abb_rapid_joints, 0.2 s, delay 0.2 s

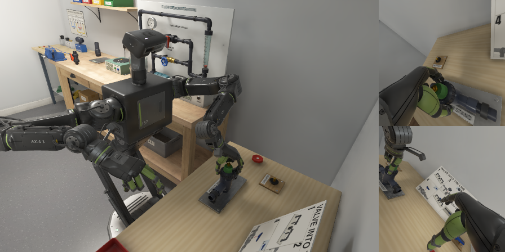R joints 61 102 -47 132 92 -41 15, 402 -315 223, 32 14 -94, 86 37 35, 96, tips 15 -12 123, 24 105 124, 6 106 125, -10 40 66, -21 39 59. L joints 108 8 -109 92 79 -98 130, 499 38 110, 0 0 -100, -66 -75 0, 64, tips 15 -7 124, 24 -86 125, 6 -86 125, -10 -40 65, -22 -39 59. Torso joints 394. Base. Camera 773 -592 713, -52 68 -51, 77 64 5
T_ROB_R: MoveAbsJ [61.3,102.1,-46.7,131.8,91.8,-41.1,14.9], vmax, fine, tool0;
T_ROB_R: g_MoveTo 96.0;
T_ROB_R: Set_thumb [15.1,-12.3,123.0];
T_ROB_R: Set_index [23.9,105.4,124.3];
T_ROB_R: Set_middle [6.1,106.3,125.3];
T_ROB_R: Set_ring [-9.9,39.9,66.5];
T_ROB_R: Set_little [-21.2,39.4,59.2];
T_ROB_L: MoveAbsJ [107.5,8.1,-108.7,92.3,78.6,-97.6,129.7], vmax, fine, tool0;
T_ROB_L: g_MoveTo 63.8;
T_ROB_L: Set_thumb [14.7,-7.3,124.1];
T_ROB_L: Set_index [23.5,-86.2,125.2];
T_ROB_L: Set_middle [6.5,-86.0,125.3];
T_ROB_L: Set_ring [-10.0,-40.1,65.0];
T_ROB_L: Set_little [-21.8,-39.2,58.6];
Set_torso [393.8];
Set_base [0.0,0.0,0.0];

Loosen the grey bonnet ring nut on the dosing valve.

T_ROB_R: MoveAbsJ [61.3,102.1,-46.7,131.7,91.9,-41.1,14.8], vmax, fine, tool0;
T_ROB_R: Set_thumb [14.9,-12.0,123.1];
T_ROB_R: Set_index [23.1,105.6,124.3];
T_ROB_R: Set_middle [5.9,106.3,125.3];
T_ROB_R: Set_ring [-9.9,40.0,66.4];
T_ROB_R: Set_little [-21.0,39.5,59.2];
T_ROB_L: MoveAbsJ [109.1,24.3,-109.9,108.3,64.9,-68.6,88.3], vmax, fine, tool0;
T_ROB_L: Set_thumb [14.6,-7.6,124.1];
T_ROB_L: Set_index [23.5,-85.6,125.2];
T_ROB_L: Set_middle [6.5,-86.1,125.3];
T_ROB_L: Set_ring [-10.0,-40.0,66.3];
T_ROB_L: Set_little [-21.6,-39.5,59.2];
